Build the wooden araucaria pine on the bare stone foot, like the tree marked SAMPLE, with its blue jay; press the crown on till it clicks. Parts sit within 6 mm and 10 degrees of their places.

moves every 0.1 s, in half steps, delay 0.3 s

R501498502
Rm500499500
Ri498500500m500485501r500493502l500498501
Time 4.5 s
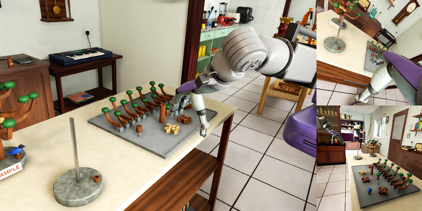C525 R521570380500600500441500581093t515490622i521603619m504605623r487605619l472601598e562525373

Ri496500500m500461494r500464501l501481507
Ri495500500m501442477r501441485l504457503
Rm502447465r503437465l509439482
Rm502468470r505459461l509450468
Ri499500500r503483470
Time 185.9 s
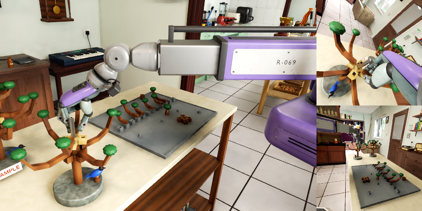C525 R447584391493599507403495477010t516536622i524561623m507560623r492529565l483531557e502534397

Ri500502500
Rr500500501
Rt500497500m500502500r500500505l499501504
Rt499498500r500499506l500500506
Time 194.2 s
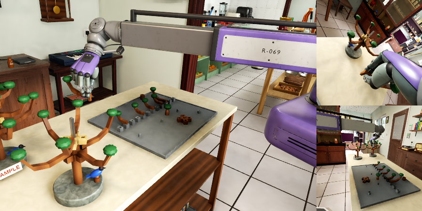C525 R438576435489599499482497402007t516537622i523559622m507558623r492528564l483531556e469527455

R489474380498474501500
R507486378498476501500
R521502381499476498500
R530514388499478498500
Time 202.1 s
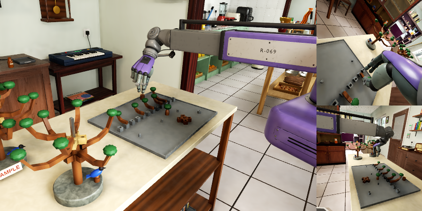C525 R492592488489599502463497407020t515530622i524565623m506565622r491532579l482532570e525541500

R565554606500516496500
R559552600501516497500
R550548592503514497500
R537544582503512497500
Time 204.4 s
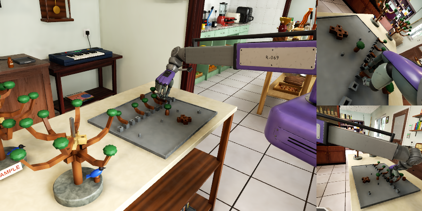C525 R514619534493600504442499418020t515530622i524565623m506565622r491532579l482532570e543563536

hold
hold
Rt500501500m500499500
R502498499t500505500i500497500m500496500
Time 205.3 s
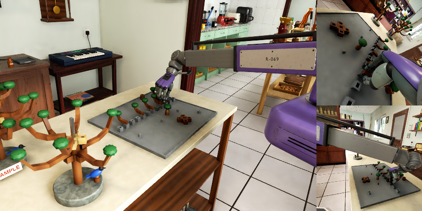C525 R514622534493600504442499418011t515534622i524561622m506561622r491532579l482532570e544566536

Rt500504498i499503500m500499499r500500499
Rt501511496i499499500m500496498r500499496l501500498
Rt502518493i499495499m500492496l502499496
Rr500499496
Ri499493499m499490496r500499496l502499496
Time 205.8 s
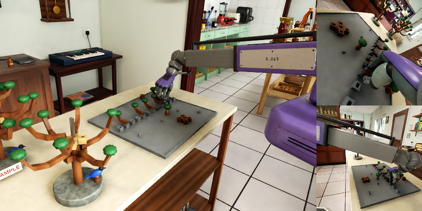C525 R514622534493600504442499418010t515536621i523561622m506560623r491531578l482532570e544566536

Rt501516494r500499496l501499496
Rr500499496
Rr500499496l501499496
Rr500499496l501500496
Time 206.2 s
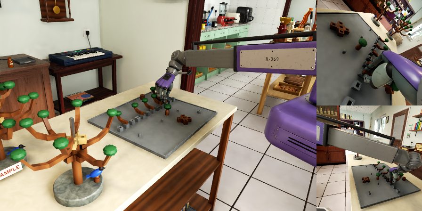C525 R514622534493600504442499418007t515537621i523560622m506559623r492530574l483531564e544566536

R502494499
R502488499t502516493r500499496
R502478499r500499496l500501498
R502466499
R506452493500506500500r500500496
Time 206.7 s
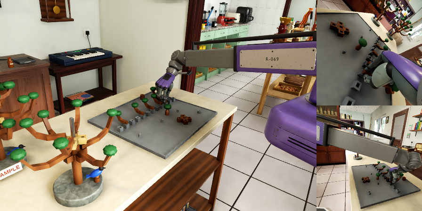C525 R514622534493600504442499418007t515537622i523560622m506559623r492529569l484530559e544565536

R513440489501514502500
R512434476503522501500
R507436461503528501500
R494440445501532502500
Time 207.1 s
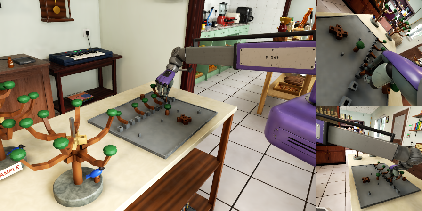C525 R515615534493600504440499420007t515537621i523560622m506559623r492528566l483531557e546558534

R485444433499536503500
R477448423499538503500
R471452417501540502500
R467456412501540502500
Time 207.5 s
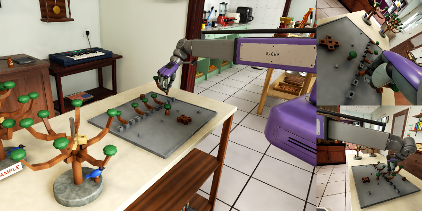C525 R515602524493600507424499435007t515537621i523560622m506559623r492528565l483531557e550548521

R463456407501540502500
R460458406500540504500
R460460404500542504500
R459460402499542503500
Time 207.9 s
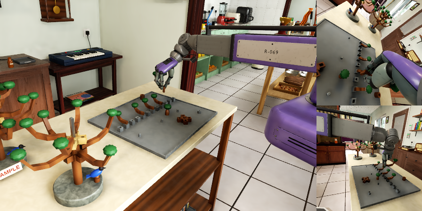C525 R509594510495599508411499454007t515537621i523560622m506559623r492528565l483531557e550540499

R457460398499542503500
R456462399499542503500
R456464399499542503500
R456462399499544503500
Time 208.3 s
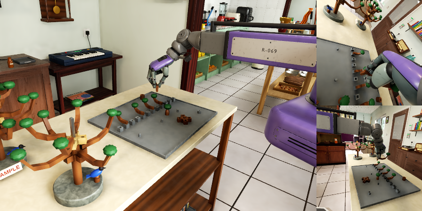C525 R500586489496599510401498484007t515537621i523560622m506559623r492528565l483531557e547534475

R456462399499544503500
R455464397499542503500
R455464397499542503500
R456466399498542501500
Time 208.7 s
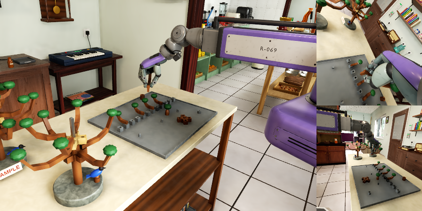C525 R492580472498599510401497510007t515537621i523560622m506559623r492528565l483531557e542529451

R456466399499544503500
R456468401499544503500
R456470401499542503500
R456470399498542501500t501515494m500490495r500501497
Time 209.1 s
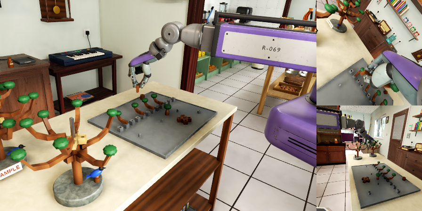C525 R482572450500600510409496540007t515537621i523560622m506559623r492528565l483531557e533524429

R456474399500542500500
R456478401500542500500
R457482403498542501500
R460490404498542501500
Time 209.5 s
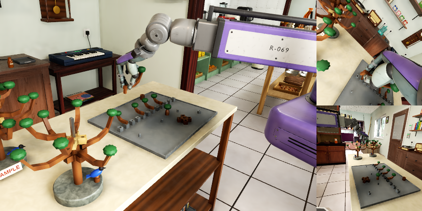C525 R475568433502600509421496562007t515537621i523560622m506559623r492529565l483531557e521520408

R461498403498540501500
R465508406500538500500
R468516409499538498500
R470522415499536498500
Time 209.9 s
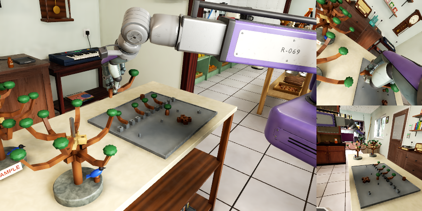C525 R467565414504600508442495581007t515537622i523560622m507559622r492529564l483531557e508518388

R472528421499534498500
R475532428497530499500
R479534438497526499500
R482534453500520500500
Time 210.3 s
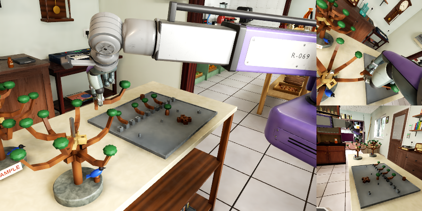C525 R460569396506600508464495593007t515537622i523560622m507559622r492529564l483531557e494521371

R488534468500512500500
R495524481500508500500
R498512490
hold
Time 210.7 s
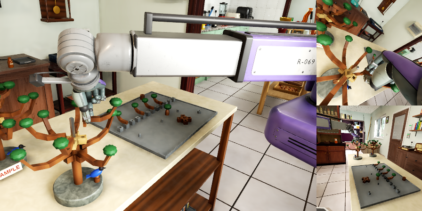C525 R456575385507600506479495598007t515537622i523560622m507559622r492529564l483531557e486527361

hold
hold
hold
hold
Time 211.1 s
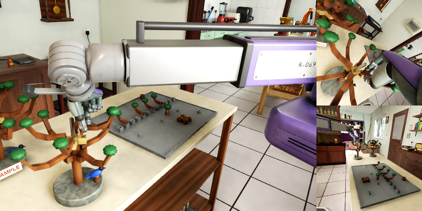C525 R455578383508600506482495598007t515537622i523560622m507559622r492529564l483531557e485529360

R501498504
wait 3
R503500501
R503502501499498498500
R504504500
R503506501
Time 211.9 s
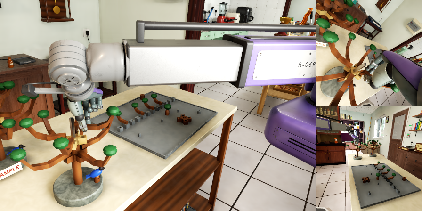C525 R455578383508600506482496598007t515537622i523560622m507559622r492529564l483531557e485529360

R503508501
R503510501
R503508501
R501508502
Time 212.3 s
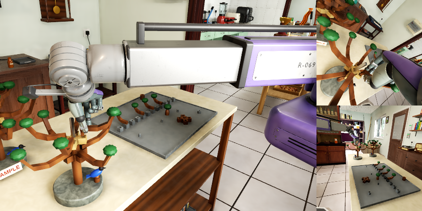C525 R456579383509599506481496598007t515537622i523560622m507559622r492529564l483531557e485530361

R501508502500498500500
R501510502
R503510501
R503510501
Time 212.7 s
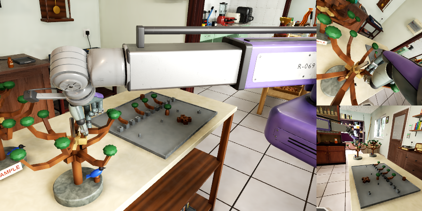C525 R456582384508599506480496598007t515537622i523560622m507559622r492529564l483531557e485532361

R503508501
hold
hold
hold
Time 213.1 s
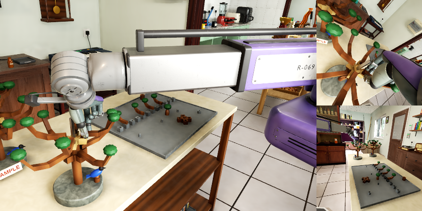C525 R456584384508599506480496598007t515537622i523560622m507559622r492529564l483531557e486533361

Rt501511496i499496499m499492497r500500499
Rt500504499i500499500m499497499l501500500
Rt500499500i500501500m500501500r499500500l500500499
Rr499500500l500500501
Ri500501500m501501499r500500499l500500501
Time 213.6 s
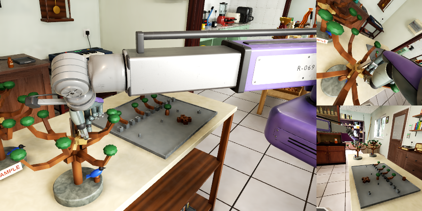C525 R456584384508599506480496598008t515536622i523560622m507559623r492529564l483531556e486534361

Rt500499499i500501500r501500500l500500501
Rt500497500i500503501m500503500
Rt500495499i500504500m500504500
Rt500496500r499500501l500500502
Rm499502500r499501507
Rr499501506l500500505
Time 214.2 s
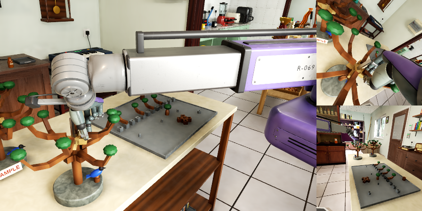C525 R456584384509599506480496598014t515534622i523563623m507562622r493529565l483531557e486534361

R501496502l500501509
R501490502r499501507
R503480501r500501503
R503472503r500501503
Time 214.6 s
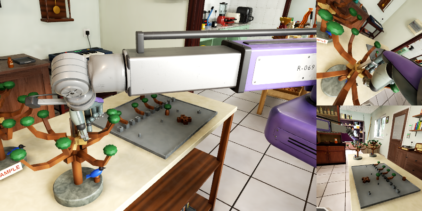C525 R456584384508599506480496598020t515530621i523565623m506565622r492530571l483531562e486533361

R506462515r500501503l500501502
R506458528l500501502
R508464531l500501502
R506476528l500500503
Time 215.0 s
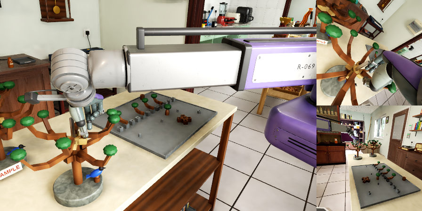C525 R456580384509599506480496598020t515530621i523565623m506565622r492531575l482532566e486530361

R504488518
hold
hold
hold
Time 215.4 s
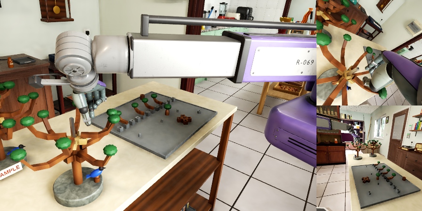C525 R457574390508599506480496598020t515530621i523565623m506565622r491531578l482533570e487525366

Rt500499501i500502500
Rt499491503i499512501m499494497
Rt499477503i497525499m499484489
Rt500466500i496532496m499475473
Rt501471499i494527495m500480474
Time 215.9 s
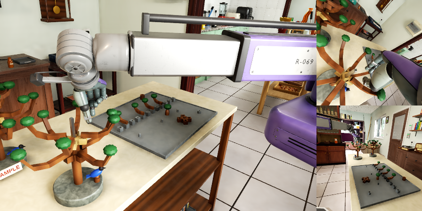C525 R457574390509599506480496598023t515528623i523568624m506564622r491531578l482532570e487525366

Rt501479497i495516495m501488477
Rt500490498m501495487
Ri498502499
hold
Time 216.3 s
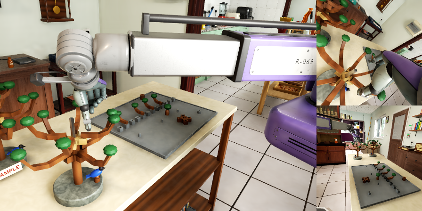C525 R457574390509599506480496598060t515495623i517601619m505539594r491531578l482532570e487525366

R504496509t500503500i499497501
R507492525499500503500t500507500i500494502
R510486550495500504500t500510500i500491503
R512482577494502507500t500511500i500490503
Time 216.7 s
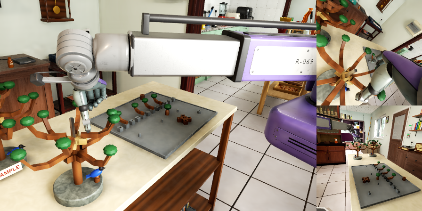C525 R457574390509599506480496598064t515490622i515603619m506536587r491531578l482532570e487525366

R512482600492500507500t500511500i500490502
R515486618491498510500t500511500i500490502
R520492632492498512500t500510500i500489501
R522500639492498514500t500508500i500490501
